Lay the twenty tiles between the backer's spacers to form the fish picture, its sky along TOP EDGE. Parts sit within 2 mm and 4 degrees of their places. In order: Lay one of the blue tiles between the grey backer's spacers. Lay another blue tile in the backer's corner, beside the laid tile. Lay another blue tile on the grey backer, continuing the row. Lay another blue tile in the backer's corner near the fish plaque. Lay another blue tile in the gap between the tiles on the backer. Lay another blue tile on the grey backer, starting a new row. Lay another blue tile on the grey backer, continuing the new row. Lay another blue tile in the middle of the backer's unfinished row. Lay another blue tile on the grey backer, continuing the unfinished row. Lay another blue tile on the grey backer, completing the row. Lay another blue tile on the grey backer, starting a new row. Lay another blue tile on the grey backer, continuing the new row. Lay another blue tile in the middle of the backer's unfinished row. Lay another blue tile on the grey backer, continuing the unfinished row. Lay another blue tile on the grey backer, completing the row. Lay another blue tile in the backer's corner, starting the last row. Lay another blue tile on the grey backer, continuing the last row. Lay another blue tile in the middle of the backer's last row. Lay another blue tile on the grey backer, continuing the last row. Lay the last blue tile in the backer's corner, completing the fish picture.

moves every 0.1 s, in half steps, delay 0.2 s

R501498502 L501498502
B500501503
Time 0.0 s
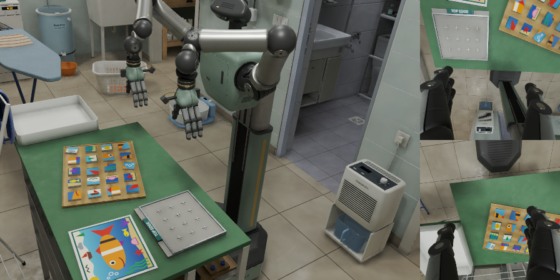C531 R428696663500600499552500414126t500425645i523574647m500574647r477574647e432605736 L488676570500600500448500585126t500576645i523426647m500426647r477426647e564596574

B502504511
B503508522
B505513534
B506517544
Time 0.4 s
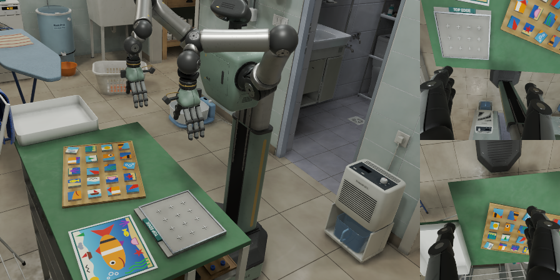C531 R429696660500600499554499416126t500425645i523574647m500574647r477574647e432605734 L490675568500600499446500584126t500576645i523426647m500426647r477426647e565596574

B507520553
L506500498 B507523561
B508525568
B508527571
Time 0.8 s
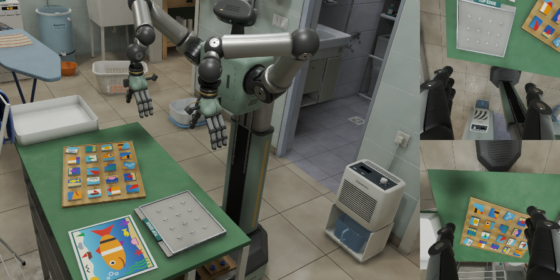C531 R437696635500600499565500424126t500425645i523574647m500574647r477574647e429605712 L511676553500600500434500576126t500576645i523426647m500426647r477426647e582596570

B509528576
B509529578
B509529579
B509529576
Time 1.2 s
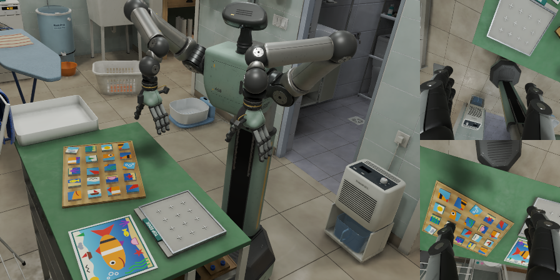C531 R456696600500600499580500440126t500425645i523574647m500574647r477574647e431605675 L547676537500600500419500559126t500576645i523426647m500426647r477426647e611596569

R501498506 B509528575
B508526569
B507524564
B507521556
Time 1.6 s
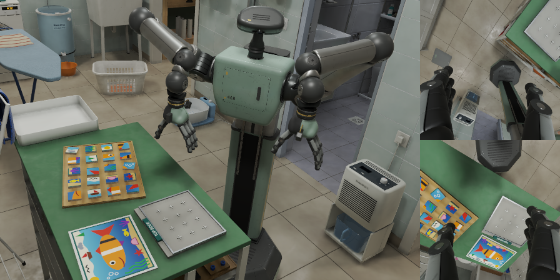C531 R480696573500600500591500458126t500425645i523574647m500574647r477574647e442605637 L582676529500600500409500542126t500576645i523426647m500426647r477426647e642596575

B506517547
B505513538
B503509527
B502506516
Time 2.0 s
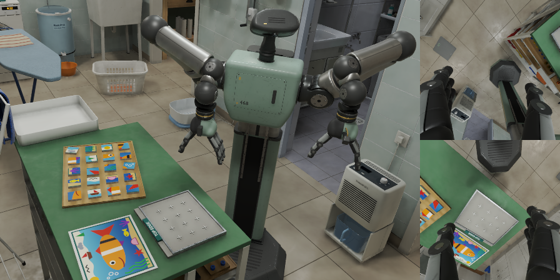C531 R507696553500600500597500476126t500425645i523574647m500574647r477574647e456605610 L615676528500600500403500524126t500576645i523426647m500426647r477426647e664596585

hold
hold
hold
hold
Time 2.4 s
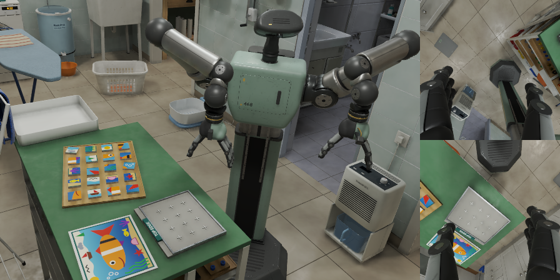C531 R513696549500600500598500480126t500425645i523574647m500574647r477574647e462605602 L622676529500600499402500520126t500576645i523426647m500426647r477426647e670596588

hold
hold
hold
hold
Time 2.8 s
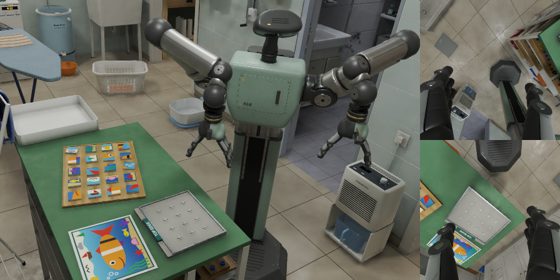C531 R513696549500600499598500480126t500425645i523574647m500574647r477574647e462605602 L622676529500600500402500520126t500576645i523426647m500426647r477426647e670596588

hold
R500496502 L497496504
R500486502e503488496 L500486502e497488496
R500470502e501472496 L500470502e497470496
R499456504e500460498 L499454504e496458497
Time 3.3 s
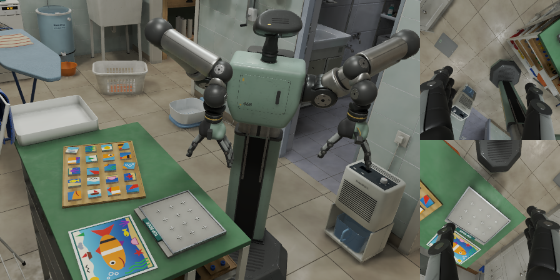C531 R513695549500600499598500480126t500425645i523574647m500574647r477574647e462605602 L622676529500600500402500520126t500576645i523426647m500426647r477426647e670596588

R499448504e502456500 L499446504e494454499
R497450504e502456500 L499448504e494454499
R498454502e502458498 L499454504e494456497
R500462502e503462496 L500462502e497460496
